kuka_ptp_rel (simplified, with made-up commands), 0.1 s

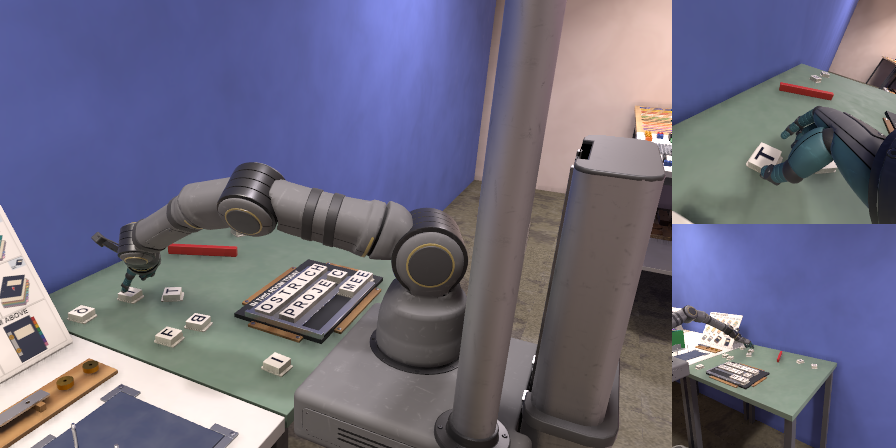R joints -22 71 -32 59 -24 32 131, 705 -46 42, 54 5 -84, 10 -100 0, 31, tips 13 10 105, 13 69 106, 5 36 62. Torso joints 555. Base. Camera -136 708 587, 41 -84 -35, -89 -45 3

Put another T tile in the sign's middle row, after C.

PTP_REL {A1 0.62, A2 1.46, A3 0.26, A4 -2.19, A5 0.21, A6 0.67, A7 -0.08}
GRIP(26.2)
SET_thumb({thumb_x 0.0, thumb_y 2.6, thumb_z 0.0})
SET_index({index_x 0.0, index_y -2.1, index_z 0.0})
